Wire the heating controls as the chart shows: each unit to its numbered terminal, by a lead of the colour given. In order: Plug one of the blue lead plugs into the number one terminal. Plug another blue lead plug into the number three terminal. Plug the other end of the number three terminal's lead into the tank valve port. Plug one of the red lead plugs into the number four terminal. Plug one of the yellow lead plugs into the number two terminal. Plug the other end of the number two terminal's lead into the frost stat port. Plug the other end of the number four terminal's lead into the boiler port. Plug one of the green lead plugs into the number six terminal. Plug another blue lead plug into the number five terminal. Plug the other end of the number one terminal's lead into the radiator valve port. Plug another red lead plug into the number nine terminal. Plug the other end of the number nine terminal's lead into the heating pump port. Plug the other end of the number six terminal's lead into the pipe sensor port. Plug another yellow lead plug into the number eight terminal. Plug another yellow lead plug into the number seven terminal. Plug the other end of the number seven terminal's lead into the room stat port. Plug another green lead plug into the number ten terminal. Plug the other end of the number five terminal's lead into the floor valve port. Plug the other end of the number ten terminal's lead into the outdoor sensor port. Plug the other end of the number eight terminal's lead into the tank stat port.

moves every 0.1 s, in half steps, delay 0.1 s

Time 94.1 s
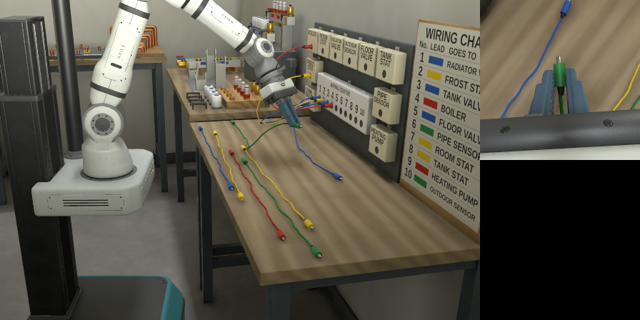C520 R540603607546582466440500420012e434507614

R533490562500462500500
R532492564500462500500
R535494562500462500500
R535498562500462500500
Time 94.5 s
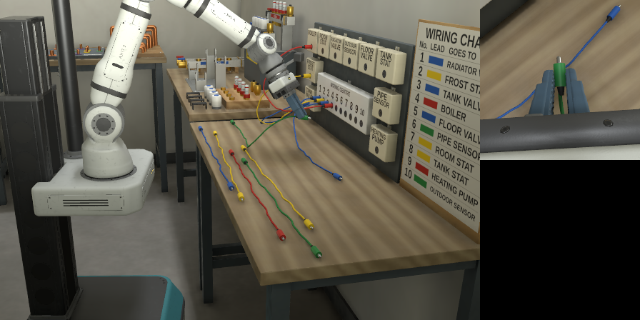C520 R546601619553582479464500407012e435508616

R537498563502462500500
R537500563502462498500
R537504561500462498500
R539506559500462500500
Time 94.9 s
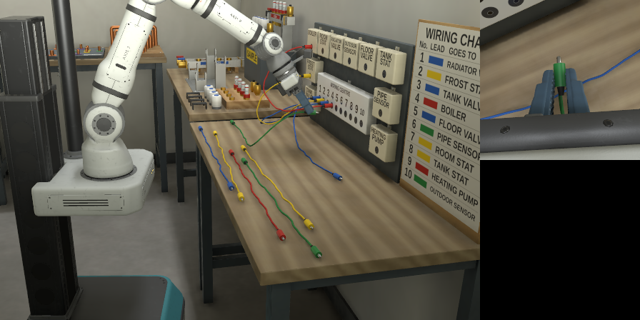C520 R554601632557582494490500401012e440510618

R542510555500464500500
R547512548500468500500
R547516538500474500500
R531510523500484500500
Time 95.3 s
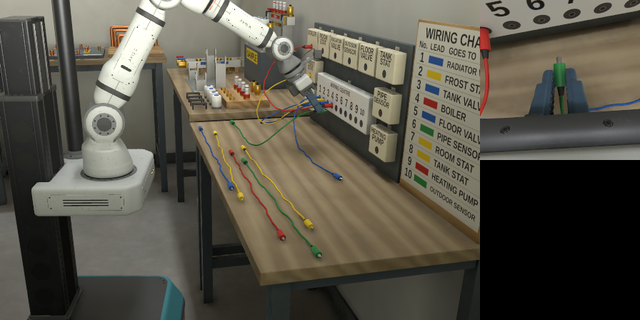C520 R563602643557582508515500401012e448514620

R513504508
hold
hold
hold
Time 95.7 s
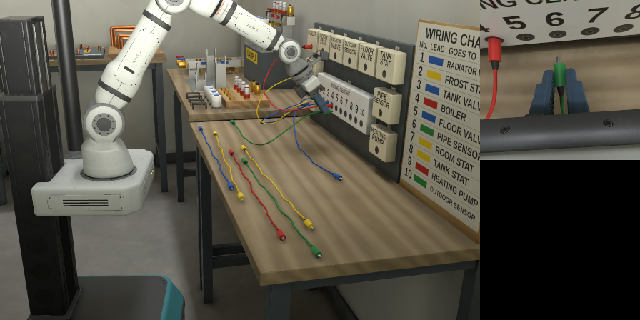C520 R567604646556582512522500402012e452516621

hold
R498500498
R496500497
hold
hold
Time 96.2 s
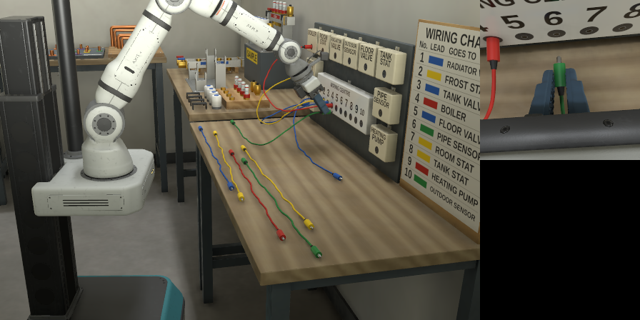C520 R567604646556582512522500402012e452516620

hold
R514498504500498500500
R527498508
R533500507
